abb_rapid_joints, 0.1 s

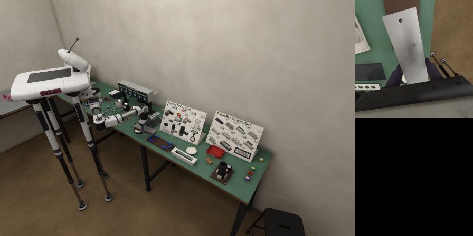R joints 95 89 -87 109 -89 95 -116, 595 -307 116, -2 1 -100, -76 -65 1, 56. Torso joints 672. Base. Camera 253 -1749 1247, 34 75 -57, 91 -42 0
MoveAbsJ [95.2,88.8,-86.6,109.0,-88.9,94.6,-116.5], vmax, fine, tool0;
g_MoveTo 55.9;
Set_torso [672.0];
Set_base [0.0,0.0,0.0];

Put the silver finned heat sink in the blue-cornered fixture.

MoveAbsJ [93.8,88.7,-87.3,99.7,-90.5,93.9,-119.4], vmax, fine, tool0;
g_MoveTo 45.9;
Set_base [0.0,0.1,0.0];
